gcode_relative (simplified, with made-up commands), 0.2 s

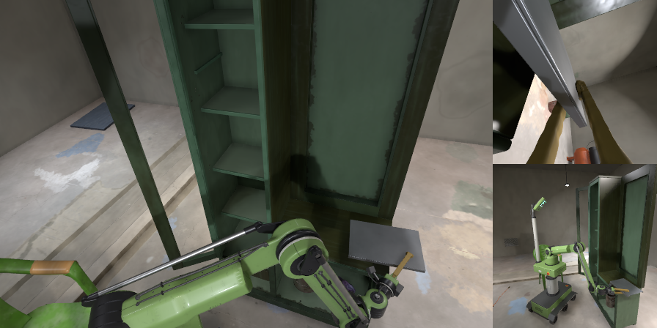R 22 -1002 574, 36 -93 1, -10 -3 100, 3. Camera -437 -227 1639, 75 -25 -61, -38 -92 -9

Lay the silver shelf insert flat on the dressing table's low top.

G91 G1 X0.5 Y-0.1 Z-17.3 A0.3 B0.0 C0.0 S0.0
